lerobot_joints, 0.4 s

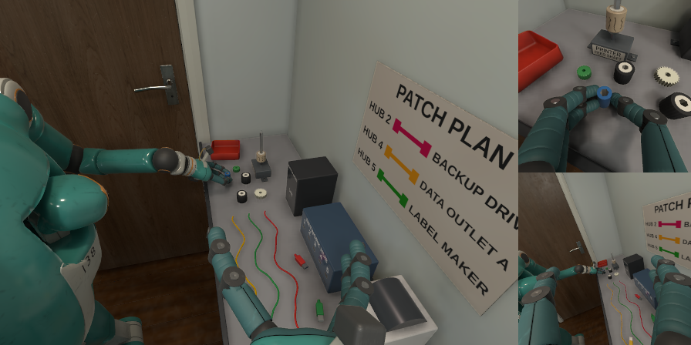R joints 25 46 31 114 -60 79 -112, 404 -260 1165, 32 94 -7, 91 -33 -25, 126, tips 0 -75 146, 12 74 147, -12 74 147. L joints 8 39 -16 117 -2 -62 140, 484 340 786, 77 17 -62, 21 -98 -1, 13, tips 0 15 146, 12 -15 147, -12 -14 146. Torso joints 470. Base. Camera 309 -419 1411, 29 73 -62, 93 -36 0
{"right_j1.pos": 25.0, "right_j2.pos": 45.6, "right_j3.pos": 31.1, "right_j4.pos": 114.3, "right_j5.pos": -60.0, "right_j6.pos": 79.1, "right_j7.pos": -111.7, "right_grip.pos": 100, "right_thumb_x.pos": 0.0, "right_thumb_y.pos": -74.9, "right_thumb_z.pos": 145.6, "right_index_x.pos": 11.5, "right_index_y.pos": 73.6, "right_index_z.pos": 146.7, "right_middle_x.pos": -11.5, "right_middle_y.pos": 73.6, "right_middle_z.pos": 146.7, "left_j1.pos": 8.2, "left_j2.pos": 39.0, "left_j3.pos": -15.6, "left_j4.pos": 117.1, "left_j5.pos": -1.8, "left_j6.pos": -62.0, "left_j7.pos": 139.8, "left_grip.pos": 10, "left_thumb_x.pos": 0.0, "left_thumb_y.pos": 15.4, "left_thumb_z.pos": 145.6, "left_index_x.pos": 11.5, "left_index_y.pos": -14.7, "left_index_z.pos": 146.7, "left_middle_x.pos": -11.5, "left_middle_y.pos": -14.4, "left_middle_z.pos": 145.9, "t1.pos": 470.4, "forward.pos": 0.0, "left.pos": 0.0, "turn_left.pos": 0.0}

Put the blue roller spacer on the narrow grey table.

{"right_j1.pos": 25.0, "right_j2.pos": 45.6, "right_j3.pos": 31.2, "right_j4.pos": 114.4, "right_j5.pos": -60.0, "right_j6.pos": 79.1, "right_j7.pos": -111.7, "right_grip.pos": 100, "right_thumb_x.pos": 0.0, "right_thumb_y.pos": -74.9, "right_thumb_z.pos": 145.6, "right_index_x.pos": 11.5, "right_index_y.pos": 73.6, "right_index_z.pos": 146.8, "right_middle_x.pos": -11.5, "right_middle_y.pos": 73.6, "right_middle_z.pos": 146.8, "left_j1.pos": 8.5, "left_j2.pos": 39.4, "left_j3.pos": -15.2, "left_j4.pos": 118.0, "left_j5.pos": -1.0, "left_j6.pos": -63.3, "left_j7.pos": 139.4, "left_grip.pos": 14, "left_thumb_x.pos": 0.0, "left_thumb_y.pos": 18.7, "left_thumb_z.pos": 145.8, "left_index_x.pos": 11.5, "left_index_y.pos": -18.0, "left_index_z.pos": 146.8, "left_middle_x.pos": -11.5, "left_middle_y.pos": -17.5, "left_middle_z.pos": 146.1, "t1.pos": 470.2, "forward.pos": 0.0, "left.pos": 0.1, "turn_left.pos": 0.0}
